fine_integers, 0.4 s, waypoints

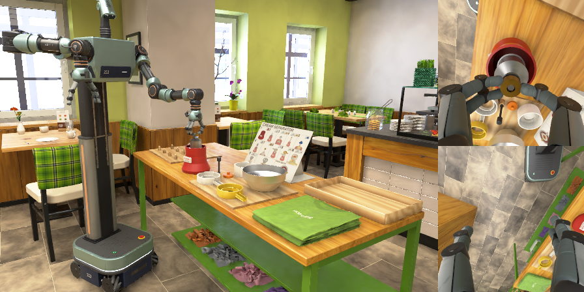R 393 -431 439, 0 0 -100, 0 100 0, 126, tips 0 -75 146, 12 74 147, -12 74 147. L 606 137 213, 0 -1 -100, 20 98 -1, 24, tips 0 22 129, 12 -20 130, -12 -19 131. Base. Camera 1737 -1405 562, -52 83 -21, 85 53 0
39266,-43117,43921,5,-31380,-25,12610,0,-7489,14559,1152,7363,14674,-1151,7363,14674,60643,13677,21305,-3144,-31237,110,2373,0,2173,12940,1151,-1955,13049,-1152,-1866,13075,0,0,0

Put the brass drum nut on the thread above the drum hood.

39243,-43107,43936,5,-31387,0,12610,0,-7487,14559,1151,7360,14675,-1152,7360,14675,60628,13671,21246,-13076,-28553,53,913,0,1089,12436,1151,-856,12448,-1151,-959,12632,2,4,2
